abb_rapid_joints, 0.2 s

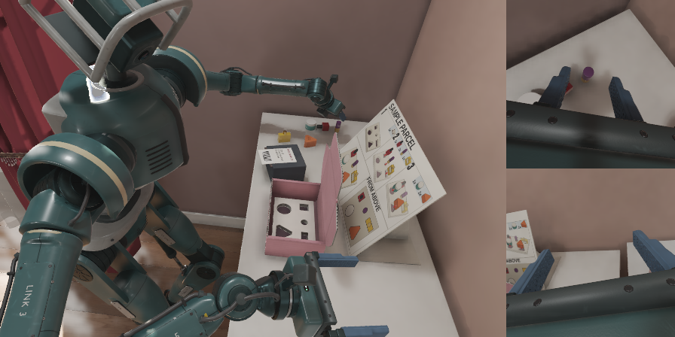R joints 40 70 -41 122 25 -30 -127, 557 -251 268, 92 34 -17, 35 -94 0, 110. L joints 25 62 -19 85 26 -71 -118, 521 613 91, 44 56 -70, 79 -61 1, 54. Torso joints 368. Base. Camera 424 -573 764, -14 75 -65, 97 22 5
T_ROB_R: MoveAbsJ [40.4,70.0,-41.3,122.2,24.7,-30.1,-127.1], vmax, fine, tool0;
T_ROB_R: g_MoveTo 110.0;
T_ROB_L: MoveAbsJ [24.8,62.4,-18.7,85.1,25.7,-71.2,-118.5], vmax, fine, tool0;
T_ROB_L: g_MoveTo 54.4;
Set_torso [367.6];
Set_base [0.0,0.0,0.0];

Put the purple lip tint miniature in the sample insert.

T_ROB_R: MoveAbsJ [40.5,69.9,-41.3,122.1,24.7,-30.2,-127.2], vmax, fine, tool0;
T_ROB_L: MoveAbsJ [25.3,61.5,-19.2,83.1,25.2,-69.7,-119.0], vmax, fine, tool0;
T_ROB_L: g_MoveTo 35.5;
Set_base [0.0,-0.2,0.0];
